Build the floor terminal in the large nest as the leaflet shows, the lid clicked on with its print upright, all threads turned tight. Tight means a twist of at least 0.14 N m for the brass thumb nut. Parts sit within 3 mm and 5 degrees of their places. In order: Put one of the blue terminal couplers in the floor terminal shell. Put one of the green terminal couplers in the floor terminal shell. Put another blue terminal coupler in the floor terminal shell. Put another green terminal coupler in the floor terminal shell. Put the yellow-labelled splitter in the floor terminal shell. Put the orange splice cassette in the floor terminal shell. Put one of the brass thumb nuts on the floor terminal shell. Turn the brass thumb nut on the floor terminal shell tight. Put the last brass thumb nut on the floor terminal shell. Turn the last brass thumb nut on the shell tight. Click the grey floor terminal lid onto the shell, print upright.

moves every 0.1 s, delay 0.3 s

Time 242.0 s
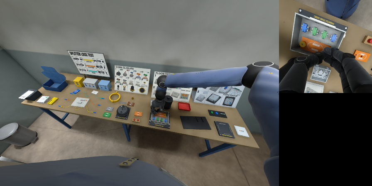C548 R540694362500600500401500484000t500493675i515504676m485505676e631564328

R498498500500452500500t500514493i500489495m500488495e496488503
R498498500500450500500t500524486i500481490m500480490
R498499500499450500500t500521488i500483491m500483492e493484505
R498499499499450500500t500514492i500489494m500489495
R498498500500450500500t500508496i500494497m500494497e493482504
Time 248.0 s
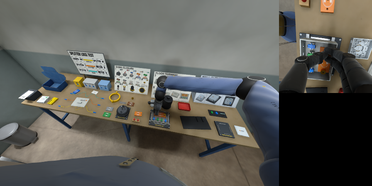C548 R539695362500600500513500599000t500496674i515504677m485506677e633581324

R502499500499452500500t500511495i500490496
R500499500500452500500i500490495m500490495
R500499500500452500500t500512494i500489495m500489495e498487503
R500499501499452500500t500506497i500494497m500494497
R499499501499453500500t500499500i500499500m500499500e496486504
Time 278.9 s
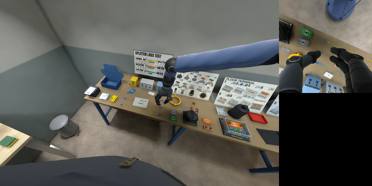C548 R548666368500600500400500493028t500474677i515525678m485525679e636534323

R477512515501482500500
R478511515501482500500
R478511516501483500500
R477511516501483500500e472505514
R477512515500482500500e473505513
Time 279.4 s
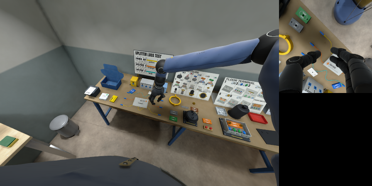C548 R537673377500600499408500460028t500474677i515525678m485525679e623537332

R477511515500482500500e473505512
R477512516501482500500e474506511
R477512516501482500500e472506511
R478513515500482500500
R478513515500482500500
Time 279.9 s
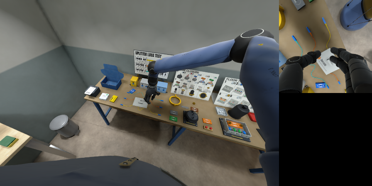C548 R525679386500600499426500432028t500474677i515525678m485525679e608539340

R479513515501483500500
R478514515501483501500
R478515515501482501500
R481516514501483500500
R484516510501487500500
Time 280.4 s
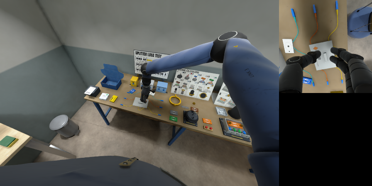C548 R514687394500600499453500412028t500474677i515525678m485525679e593542345

R488514506501492500500
R494508503
hold
R500499500500500500500
R500499499e498499501
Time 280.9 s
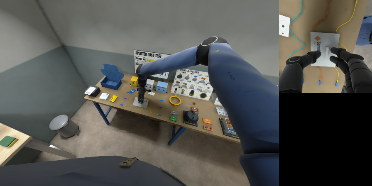C548 R507696400500600500475500403028t500474677i515525678m485525679e580547348

hold
hold
hold
hold
hold
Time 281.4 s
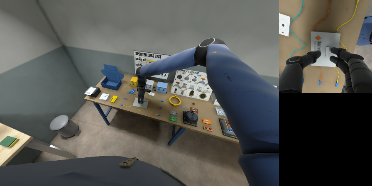C548 R506698401500600500475500403028t500474677i515525678m485525679e579549348

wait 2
R495507497
R492515495
R492518495
R494516497501501500500
R496514498
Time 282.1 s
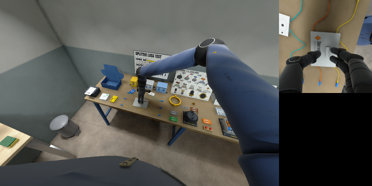C548 R506699400500600500475500403028t500474677i515525678m485525679e578550349

R498512499
R499506499
hold
hold
Rt500504500i500496500m500495500
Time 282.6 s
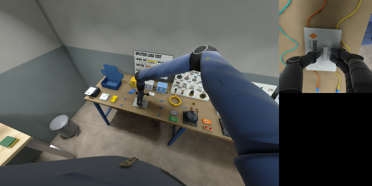C548 R504708399500600500474500403028t500474677i515525678m485525679e576557349

Rt500508500i500492500m500493500
Rt500504499i500497499m500496499
Rt500509497i500493498m500492498
Rt500513495i500490496m500489496
Rt500513496i500489497m500489497
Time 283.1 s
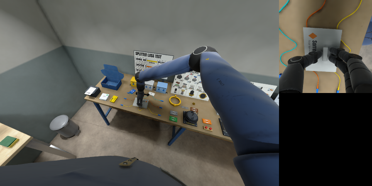C548 R504708399500600500474500403018t500479677i515520678m485520678e576557349

Rt500511496
Rt500511496m500490497
Rt500512495
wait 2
R499497499
R499495499
R500492499
R500489499
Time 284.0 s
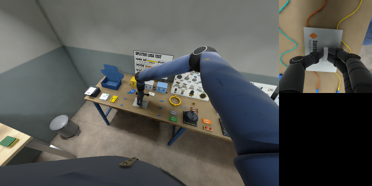C548 R504708399500600500474500403011t500483675i515517677m485516678e576557349

R499485500
R500479499500502500500
R503470498500508500500
R507462497500514500500
R516460494499517500500e521477495
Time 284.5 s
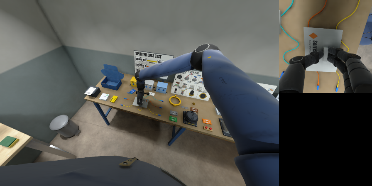C548 R504704399500600501474501403011t500483675i515517677m485516678e577554349

R523461491499518500500
R531463489500519499500
R536469487500519499500
R540474486499519500500
R542479486499519500500e543491484
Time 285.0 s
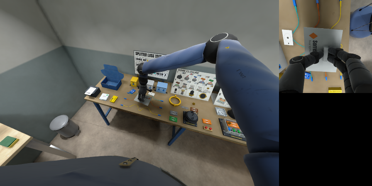C548 R510685397500600501451500413011t500483675i515517677m485516678e589543346

R544483486499519500500e542491482
R543485485499518500500
R544488484499518499500
R545489485500519499500
R545492484500519500500e540499477
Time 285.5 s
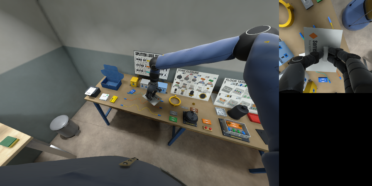C548 R532673390500600501424500435011t500483675i515517677m485516678e612536337

R545492484499519500500e538498475
R545493485499519499500e537500474
R545495484500519499500e537503473
R545494485500519499500e536501471
R545497483499518500500e534503471
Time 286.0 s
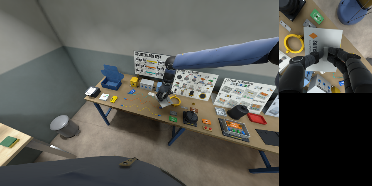C548 R556668382500600501406500465011t500483675i515517677m485516678e634533325

R545498483499518500500e534504470
R545496485500519500500e532502469
R545500484500519499500e530506468
R545499484500519499500e529506467
R546497484500519499500e528504466
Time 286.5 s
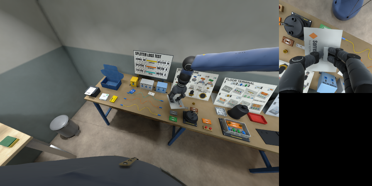C548 R581666374500600500400500500011t500483675i515517677m485516678e654534308

R546497484500519499500e526504466
R545499484500518500500e525504465
R545498485500518500500
R545498485499519499500
R545499484499519499500
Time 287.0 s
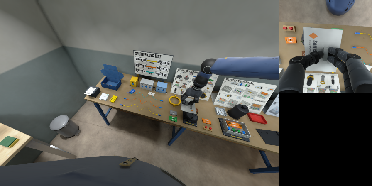C548 R606665365500600500406500535011t500483675i515517677m485516678e669535290

R546498484500519499500e519505466
R546498484500519499500e517504466
R545499484500518499500e515504468
R545500484500519499500e514507468
R545499485500519499500e513507470
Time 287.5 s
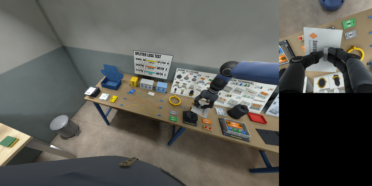C548 R632666357500600500424500565011t500483675i515517677m485516678e680538271

R545502484500519500500e511507471
R545501485500519500500e510506473
R545502484500518499500e509508474
R545503485500518499500e507507476
R545505484500519499500e506508479
